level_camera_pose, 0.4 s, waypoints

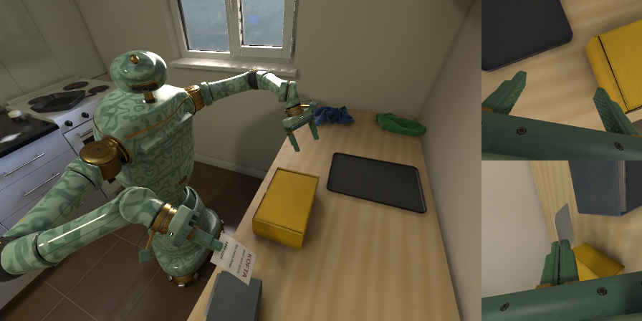R -93 484 274, 83 51 -24, -48 86 15, 0. L 221 515 713, 35 86 -36, -83 11 -54, 92. Base. Camera 670, -5 63 77, 100 7 0
R477621318583551476452586515000 L555629428535586464417511446092 B500500500

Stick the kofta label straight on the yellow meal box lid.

R500619347581551470453586518000 L555628428535586464417511446092
